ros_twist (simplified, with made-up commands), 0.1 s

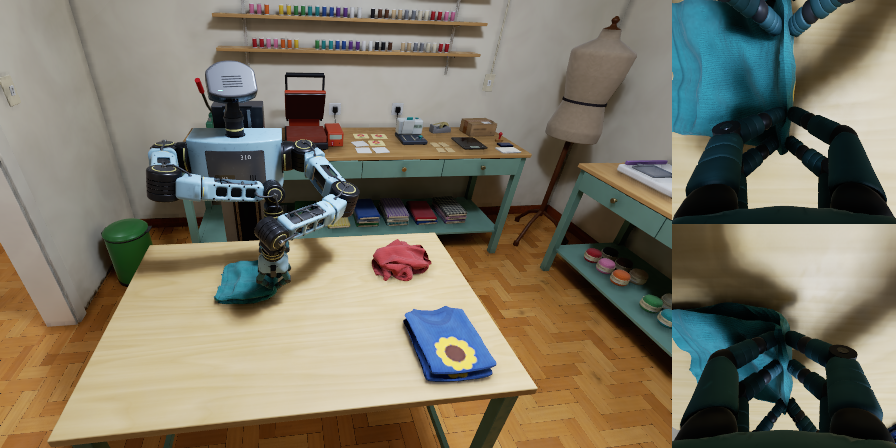R 352 125 64, 17 -2 -98, 0 100 -2, 3, tips 18 -12 128, 19 7 128, -19 10 129, -19 -9 128. L 473 125 65, -29 -3 -96, 0 100 -3, 0, tips 19 10 129, 19 -6 127, -19 -12 128, -19 8 128. Base. Camera 1318 176 788, -84 13 -53, 13 99 4

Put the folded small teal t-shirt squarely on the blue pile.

right_twist: {linear: {x: -0.002, y: -0.044, z: 0.116}, angular: {x: -0.07, y: -0.07, z: -0.01}}
right_gripper: {position: 0.000}
right_thumb: {thumb_x: 0.000, thumb_y: 0.000, thumb_z: 0.000}
right_index: {index_x: 0.000, index_y: 0.000, index_z: 0.000}
right_middle: {middle_x: 0.000, middle_y: 0.000, middle_z: 0.000}
right_ring: {ring_x: 0.000, ring_y: 0.000, ring_z: 0.000}
left_twist: {linear: {x: 0.000, y: -0.033, z: 0.109}, angular: {x: -0.12, y: -0.01, z: 0.01}}
left_gripper: {position: 0.000}
left_thumb: {thumb_x: 0.000, thumb_y: 0.000, thumb_z: 0.000}
left_index: {index_x: 0.000, index_y: 0.000, index_z: 0.000}
left_middle: {middle_x: 0.000, middle_y: 0.000, middle_z: 0.000}
left_ring: {ring_x: 0.000, ring_y: 0.000, ring_z: 0.000}
cmd_vel: {linear: {x: 0.000, y: 0.000}, angular: {z: 0.00}}
